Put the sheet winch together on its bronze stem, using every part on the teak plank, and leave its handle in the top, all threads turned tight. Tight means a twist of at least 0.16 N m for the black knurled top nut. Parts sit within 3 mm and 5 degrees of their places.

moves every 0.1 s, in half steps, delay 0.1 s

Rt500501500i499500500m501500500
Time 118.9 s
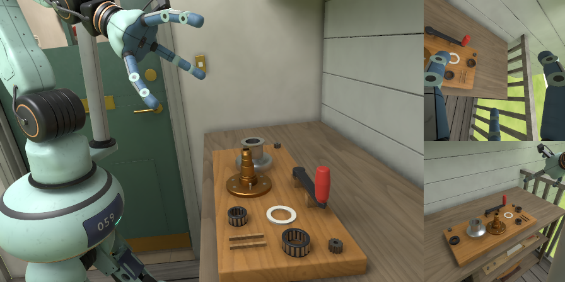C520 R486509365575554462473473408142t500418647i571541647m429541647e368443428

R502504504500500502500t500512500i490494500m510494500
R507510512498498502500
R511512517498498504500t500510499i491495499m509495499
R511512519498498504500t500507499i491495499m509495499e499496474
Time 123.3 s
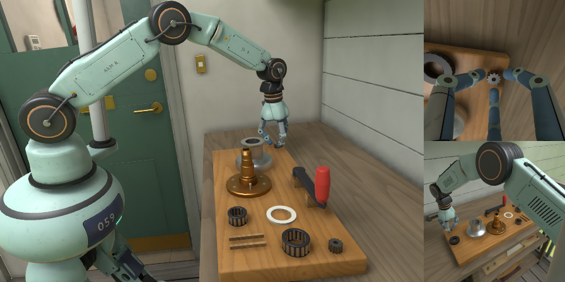C520 R549589469507600506594495465031t500476646i520512646m480511646e473486435

R500506500t500498501i501500501m499501501
Rt500499501
Rt500502502i499499502m501499502
Rt500504501i497498501
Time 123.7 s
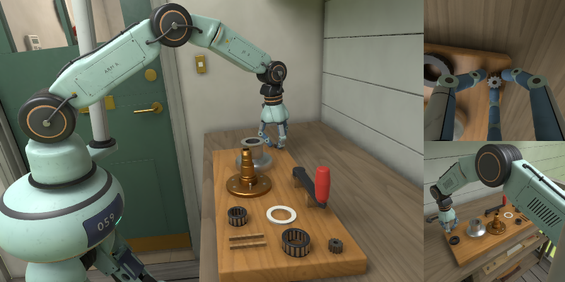C520 R549590468507600505594496465030t500477647i520511646m480511646e474488436

Rt500506500i495498500m504497500
Rt500507500i495497500m505497500
Rt500506500i495497500m505497500
Rt500504498i495497498m504498498
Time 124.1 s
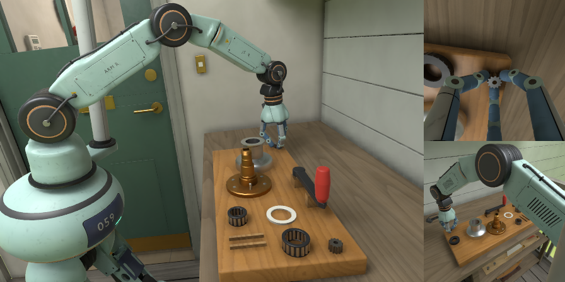C520 R549590469507600505594495465021t500482648i516509648m484509647e474488436

Rt500510495i488493493m512493493
Rt500515491i480489487m519489488
Rt500517491i479488486m520488487
Ri480488487m520489487
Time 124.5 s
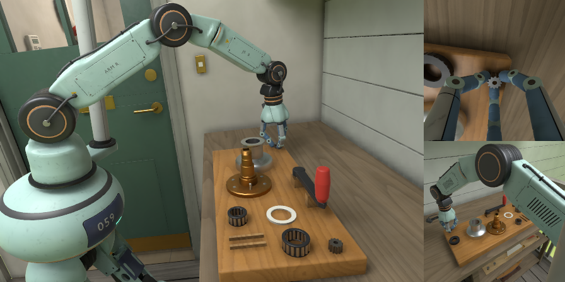C520 R549590468507600505594495465018t500484647i514509647m485508647e474488436

hold
hold
R498478498502498494500
R496454496503492488500
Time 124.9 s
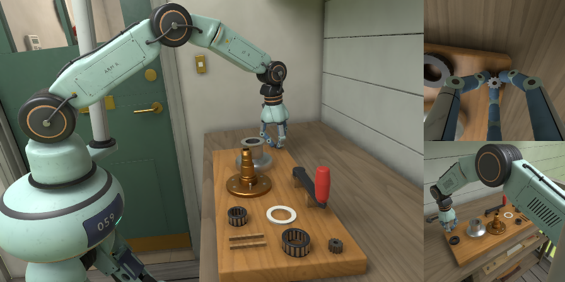C520 R549590468507600505594495465017t500484647i514509646m485508646e474488436

R489436487503486480500
R481432473503480474500
R472436459501476474500
R463444448497474476500
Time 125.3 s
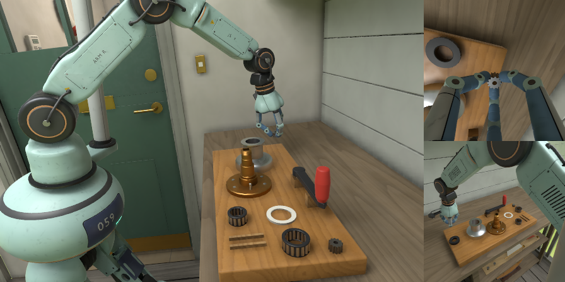C520 R546576464523597509595480476017t500484647i514509646m485508646e465473431

R459456438491470480500
R455466430487468487500
R452476428486468493500
R452482428484468497500
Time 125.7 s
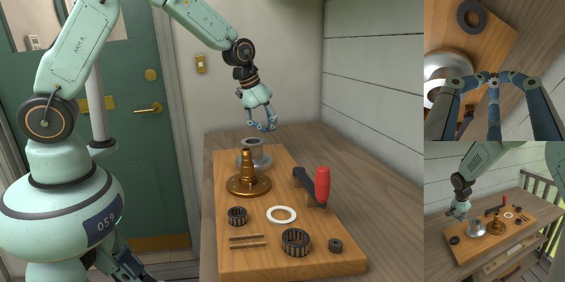C520 R537567450533594509594466500017t500484647i514509646m485508646e452458422

R452488426484468503500
R454490428484468507500
R456492428487468513500
R457496430489470521500
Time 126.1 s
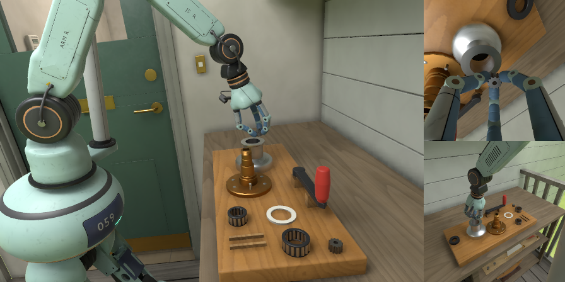C520 R527565435530595506591469527017t500484647i514509646m485508646e443452415

R461502436493474524500
R465506440497476528500
R469520447501478530500
R476536457503482528500
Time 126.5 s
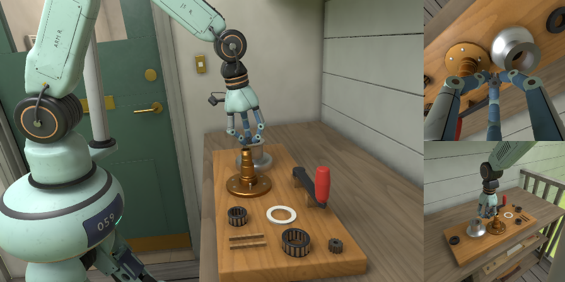C520 R518566421511599507588487545017t500484647i514509646m485508646e442451410

R487548475501490518500
R496550492
R498532500
R500510500500500500500
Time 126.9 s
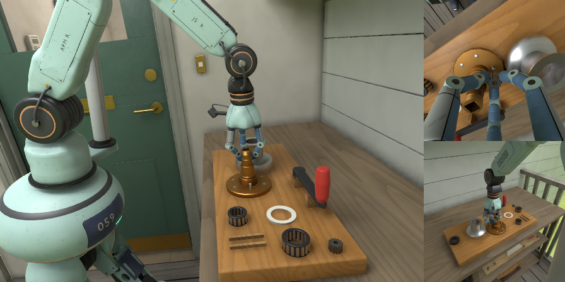C520 R515576416500600509586496551017t500484647i514509646m485508646e449456408

hold
R500500500
R500502500
R500512502
R500526502
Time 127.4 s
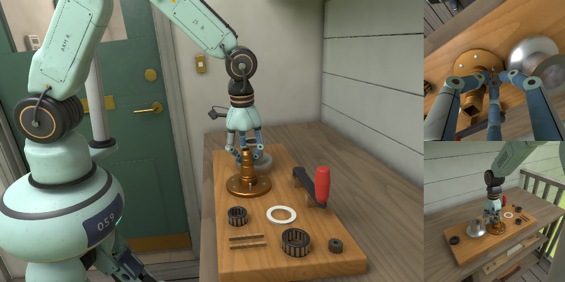C520 R515576416500600509586496551017t500484647i514509646m485508646e450456408

R500532502
R500530500
R500528500
R500526500
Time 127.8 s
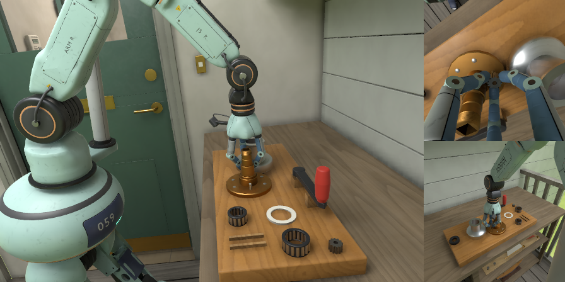C520 R515582417500600509586496551017t500484647i514509646m485508646e454459408

R498524500i481487488
R498518500
R500510500
hold
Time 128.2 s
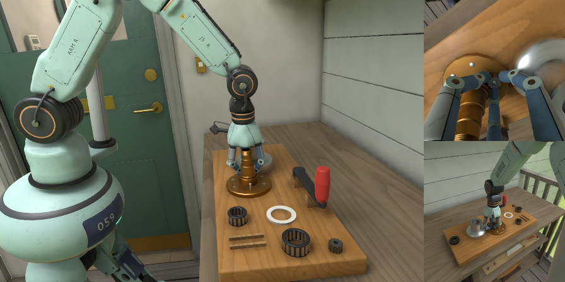C520 R515587417500600509586496551017t500484647i514508646m485508646e456461408

hold
Rt500508496i490493494m510495495
Rt500499500i499500500m501500500
Rt500498500i502501500m498501500
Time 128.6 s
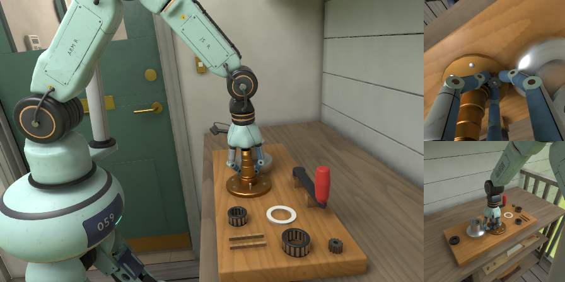C520 R515587417500600509586496551018t500484647i515508647m485508646e456461408

Rt500496500i503502500m496502500
Rt500494500i504503499m495503500
Rt500494500i504503499m494503500
Rt500494501i502501500
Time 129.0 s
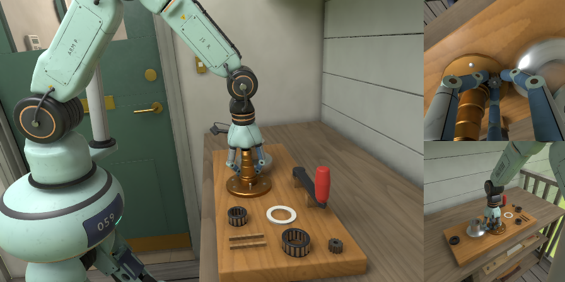C520 R515588417500600509586496551025t500480646i518510647m483510646e456461408

Rm495502501
hold
Rt500498500
Rt500503499i495497498m504498499
Rt500508498i491495496m509495497
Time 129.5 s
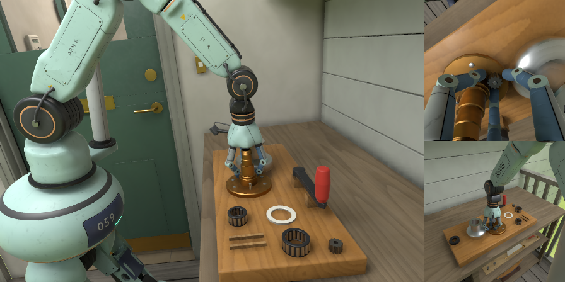C520 R515587417500600509586496551032t500476646i520511647m479512646e456461408

Rt500512496i486492493m514492494
R500488500t500497501i504502501m498501501
R500466500i506504503m495503503
R500438500t500493502i507504503m494504503
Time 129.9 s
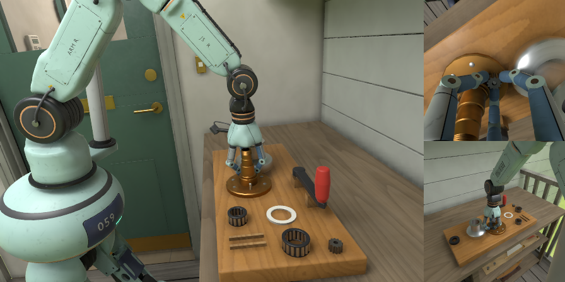C520 R515586417500600509586496551024t500480645i517509645m483510645e456461408

R500414500t500498501i503502501m497502501
R502402498500498498500t500497500i503502500m497502500
R504400492i501501500
R511414473496496496500m499501500
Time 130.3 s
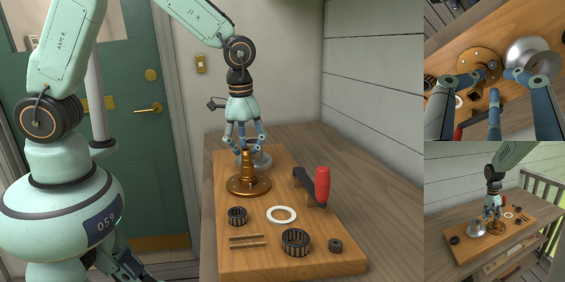C520 R515567416501600509586495551035t500475647i522513647m478513647e446454408

R521440443494494492500
R530468420494492490500
R536492408491490488500
R535508406491488488500
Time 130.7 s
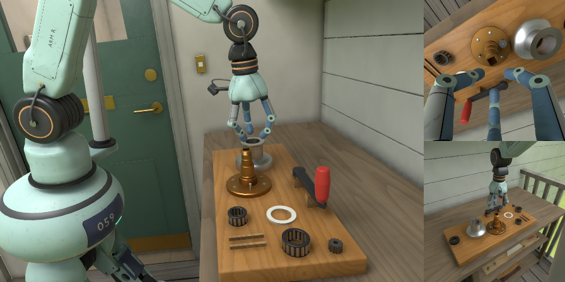C520 R520556403507600505583492556037t500474646i522513647m477513647e440450405

R535516406489488487500
R533520406487488487500
R535520404487488487500
R535522404487488487500
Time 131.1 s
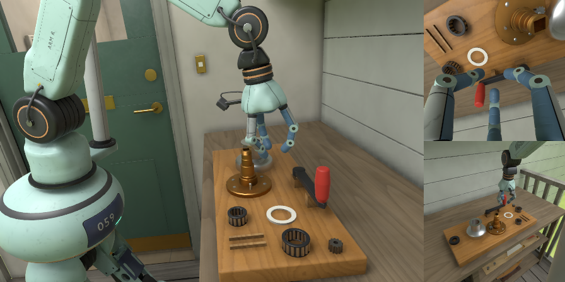C520 R528559382516599498576489564037t500474646i522513647m477513647e444453400

R537522404487488485500
R535524406487488485500
R536528408487488487500
R532542414487490489500
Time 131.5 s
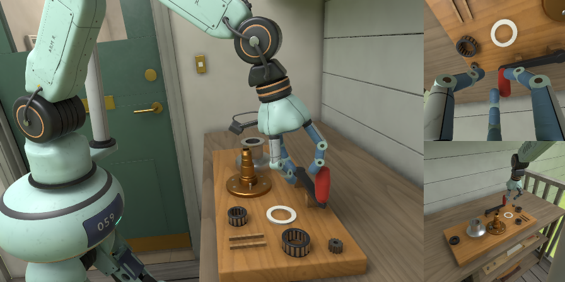C520 R536563361526596491569488572037t500474646i522513647m477513647e449458393

R530556422489492489500
R523562441490494491500
R512558467492496494500
R505542488496496496500
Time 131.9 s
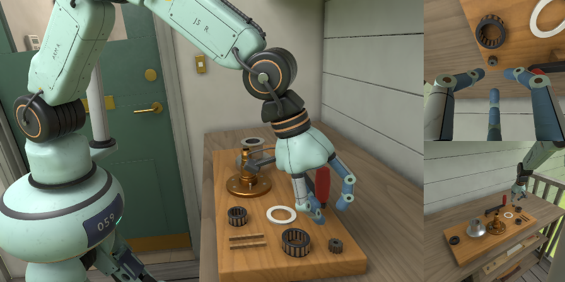C520 R541575346533594486564489576037t500474646i522513647m477513647e456466385

R500520498
R498506502
R500502502
hold
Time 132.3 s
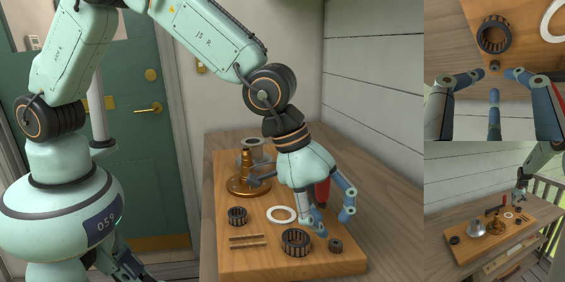C520 R542579345534593486563489577037t500474646i522513647m477513647e458468384

R504502500502500502500
R508506496504500510500
R514512493507500518500
R518514493509500524500
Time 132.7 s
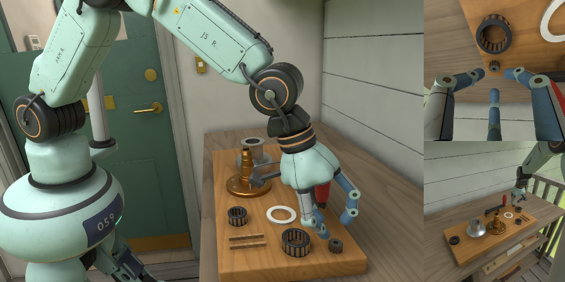C520 R543580345529595488563491577037t500474646i522513647m477513647e459470383

R516516493511500527500
R514518493513500529500
R510522496511502527500
R506526498509502522500
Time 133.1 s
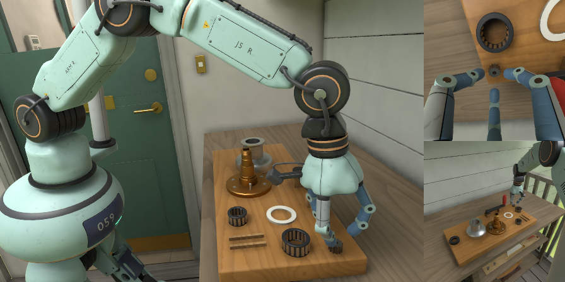C520 R545583344509600497564497576037t500474646i522513647m477513647e467482379

R502528500507500514500t500502500i496498499m503498499
R500528500t500507498i490494496m510494496
R500520498t500503499i496497498m504497498
R500510500t500508497i490494496m510494496
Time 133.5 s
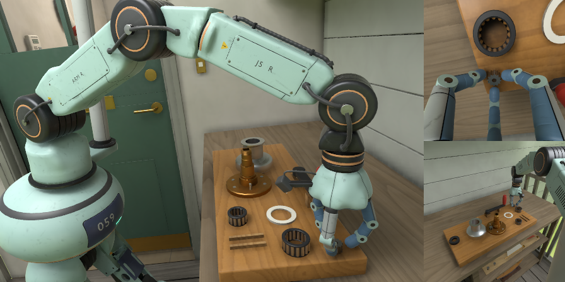C520 R546589344501600500565499576025t500478645i517510645m483510645e472493377

Rt500498501i505503502m496502502
hold
Rt500500501i499500500m500500501
Rt500508497i488493495m511494495
